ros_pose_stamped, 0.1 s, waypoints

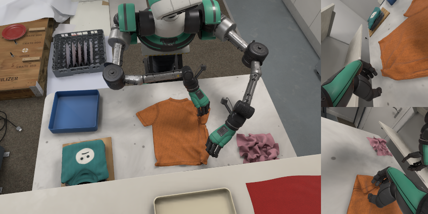R 470 125 51, -2 -1 -100, 78 62 -2, 30, tips 15 24 124, 21 69 126, 4 69 126, -13 70 122, -27 72 109. L 711 146 100, 27 10 -96, -33 94 0, 36, tips 15 -21 124, 21 -72 125, 4 -73 125, -13 -73 122, -27 -75 109. Base. Camera 1097 -156 1093, -53 7 -85, 10 99 2
right_pose: {position: {x: 0.4701, y: 0.1250, z: 0.0506}, orientation: {x: -0.434, y: -0.901, z: 0.008, w: 0.005}}
right_gripper: {position: 0.0301}
right_thumb: {thumb_x: 0.0150, thumb_y: 0.0242, thumb_z: 0.1242}
right_index: {index_x: 0.0214, index_y: 0.0693, index_z: 0.1256}
right_middle: {middle_x: 0.0040, middle_y: 0.0694, middle_z: 0.1255}
right_ring: {ring_x: -0.0127, ring_y: 0.0700, ring_z: 0.1219}
right_little: {little_x: -0.0272, little_y: 0.0719, little_z: 0.1090}
left_pose: {position: {x: 0.7114, y: 0.1465, z: 0.1005}, orientation: {x: -0.164, y: 0.976, z: 0.027, w: 0.143}}
left_gripper: {position: 0.0361}
left_thumb: {thumb_x: 0.0153, thumb_y: -0.0214, thumb_z: 0.1244}
left_index: {index_x: 0.0213, index_y: -0.0723, index_z: 0.1254}
left_middle: {middle_x: 0.0040, middle_y: -0.0726, middle_z: 0.1252}
left_ring: {ring_x: -0.0125, ring_y: -0.0729, ring_z: 0.1217}
left_little: {little_x: -0.0273, little_y: -0.0750, little_z: 0.1094}
base: {forward: 0.0000, left: 0.0000, turn_left: 0.000}

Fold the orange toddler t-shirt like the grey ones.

right_pose: {position: {x: 0.4640, y: 0.1265, z: 0.0502}, orientation: {x: -0.500, y: -0.866, z: 0.012, w: 0.010}}
right_gripper: {position: 0.0297}
right_index: {index_x: 0.0214, index_y: 0.0694, index_z: 0.1256}
right_ring: {ring_x: -0.0120, ring_y: 0.0695, ring_z: 0.1219}
right_little: {little_x: -0.0272, little_y: 0.0720, little_z: 0.1090}
left_pose: {position: {x: 0.7106, y: 0.1467, z: 0.1003}, orientation: {x: -0.162, y: 0.977, z: 0.025, w: 0.140}}
left_gripper: {position: 0.0358}
left_thumb: {thumb_x: 0.0155, thumb_y: -0.0212, thumb_z: 0.1247}
left_index: {index_x: 0.0213, index_y: -0.0718, index_z: 0.1259}
left_middle: {middle_x: 0.0040, middle_y: -0.0727, middle_z: 0.1252}
left_ring: {ring_x: -0.0125, ring_y: -0.0732, ring_z: 0.1217}
left_little: {little_x: -0.0272, little_y: -0.0752, little_z: 0.1094}
base: {forward: -0.0003, left: -0.0002, turn_left: 0.000}
